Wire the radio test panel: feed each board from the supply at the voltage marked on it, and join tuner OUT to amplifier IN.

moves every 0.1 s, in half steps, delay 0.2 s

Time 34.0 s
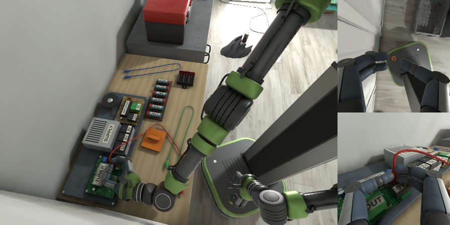C559 R444667299432508573573493568002t500492626i512510632m488512632e540608321 L563709281474597503513500599021t500519630i512481630m488481630e657631271

R505506505
R505500503
hold
hold
R505500503
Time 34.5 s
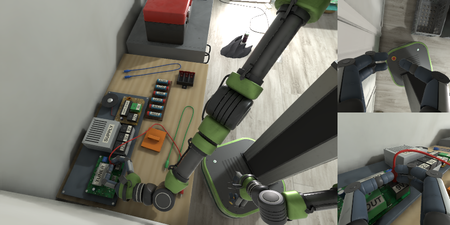C559 R444667299432509573573493568002t500492626i512510632m488512632e542611323 L563709280474597503513500599021t500519630i512481630m488481630e657631271

hold
hold
R505496503
R505494503
hold
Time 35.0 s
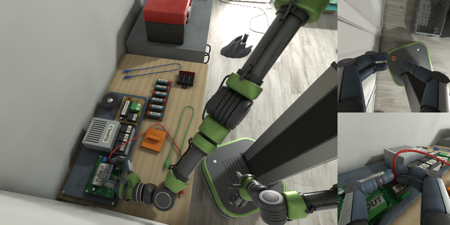C559 R444667299432509573573493568002t500492626i512510632m488512632e543612324 L563709280474597503513500599021t500519630i512481630m488481630e657631271

hold
hold
R505496503
Rt500513490i500487490m500485489
Rt500500498i500499496m500497495
